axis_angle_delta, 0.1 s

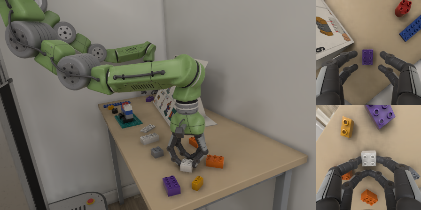R 457 -485 22, 0 0 -100, -74 67 0, 24, tips 18 -19 146, 18 22 146, -18 4 145, -18 -5 145. L 590 218 56, -13 -13 -98, -69 72 0, 50, tips 19 33 146, 18 -33 146, -18 -33 147, -18 33 146. Base. Camera 199 -948 363, 34 89 -31, 92 -38 -8

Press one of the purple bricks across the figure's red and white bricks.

right position: 0.0 0.5 1.0; rotation: 0.09 0.11 0.99 0.5; gripper: 1.0; thumb: 0.0 3.4 -1.9; index: 0.0 -4.7 -2.9; middle: 0.0 -4.0 -3.4; ring: 0.0 4.1 -3.4
left position: 0.0 0.0 0.0; gripper: 5.0; thumb: 0.0 0.0 0.1; index: 0.0 0.0 0.0; middle: 0.0 -0.1 0.0; ring: 0.0 0.0 0.0
base: 0.0 0.0 0.0
